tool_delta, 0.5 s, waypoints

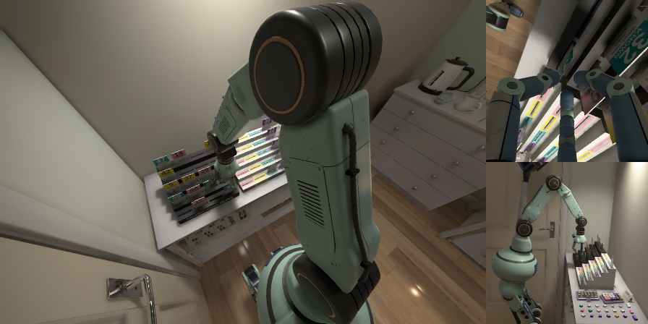R -61 598 369, 0 100 1, -48 -1 88, 20, tips 0 -18 147, 15 9 147, -15 9 146. Base. Head -29 52. Camera 1525, 0 79 62, 100 0 0

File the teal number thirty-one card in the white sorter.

R499498528501501500491t500506500i494497500m504498500 B500500500 E500500
